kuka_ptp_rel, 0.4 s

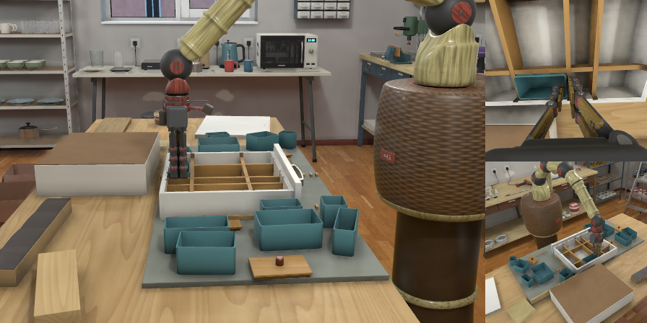R joints 15 52 26 58 -1 43 4, 732 -196 86, 0 -2 -100, 32 95 -2, 11. Torso joints 364. Base. Camera 1141 1201 509, -38 -89 -27, -92 39 0

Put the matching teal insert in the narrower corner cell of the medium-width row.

PTP_REL {A1 1.25, A2 -2.70, A3 -0.19, A4 1.54, A5 0.08, A6 1.40, A7 -1.82}
GRIP(16.0)
